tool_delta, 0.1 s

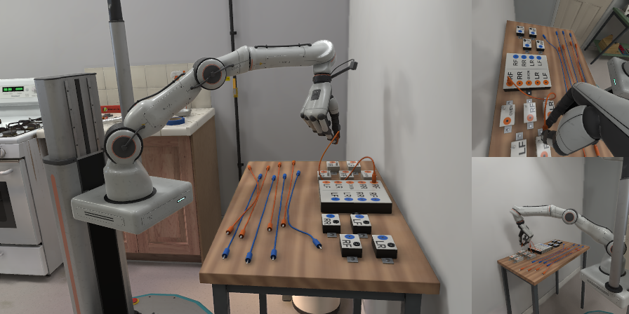R 331 343 1375, 39 91 15, -63 38 -67, 0, tips 21 53 176, 23 80 179, 10 64 89, -14 62 79, -31 59 72. Base. Camera 1347, -2 28 96, 100 6 0

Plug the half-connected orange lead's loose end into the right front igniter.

R516508505496507483500t502515495i502484495m500499501r500500500l501500500 B500500500
